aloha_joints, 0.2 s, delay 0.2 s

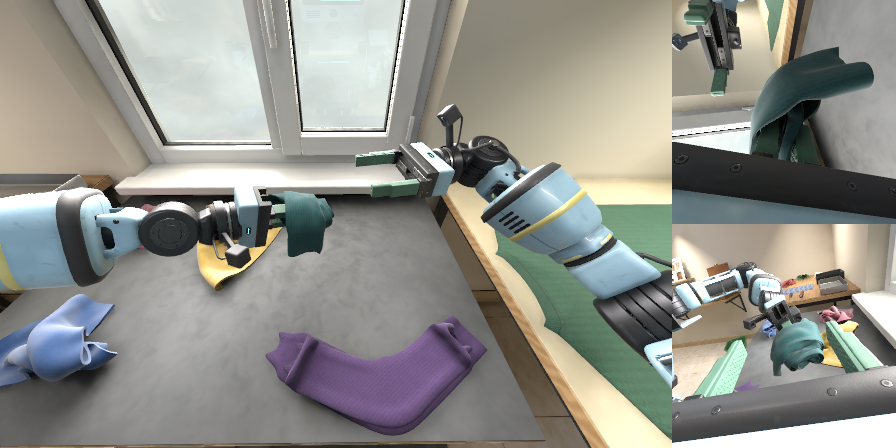R joints 101 33 -53 79 -34 67 -71, 583 -58 409, -18 98 -1, 98 18 -1, 90. L joints 135 51 -111 115 113 1 54, 573 62 328, 44 -86 -25, 8 31 -95, 11. Torso joints 257. Base. Head 0 43. Camera 242 0 609, 73 0 -68, 0 -100 0
[2.348, 0.884, -1.943, 2.004, 1.971, 0.025, 0.934, 0.10, 1.766, 0.572, -0.920, 1.376, -0.594, 1.163, -1.237, 0.82, 0.257, 0.000, 0.000, 0.000, -0.001, 0.750]

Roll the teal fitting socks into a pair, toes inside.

[2.305, 0.888, -1.907, 1.998, 2.105, 0.014, 1.079, 0.06, 1.766, 0.572, -0.920, 1.376, -0.594, 1.163, -1.237, 0.82, 0.257, 0.000, 0.000, 0.000, 0.000, 0.751]
